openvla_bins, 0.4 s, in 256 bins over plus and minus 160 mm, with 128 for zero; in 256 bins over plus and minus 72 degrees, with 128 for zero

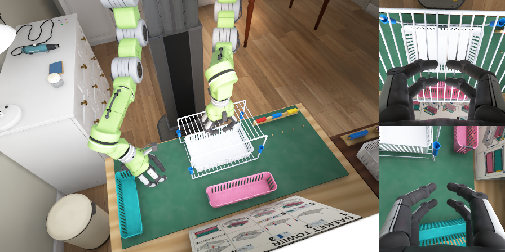R -108 176 803, 53 56 63, 24 62 -75, 19, tips 19 -17 146, 18 18 146, -18 18 146, -18 -17 146. L 109 9 841, 8 59 80, 96 -27 11, 13, tips 19 14 130, 18 -15 131, -18 -14 131, -18 14 131. Base. Camera 870, -8 -59 -80

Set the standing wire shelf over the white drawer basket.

128 128 128 128 128 128 38 128 128 128 128 128 128 128 128 128 128 128 128 125 129 130 128 128 128 0 128 128 128 128 128 128 128 128 128 128 128 128 128 128 128
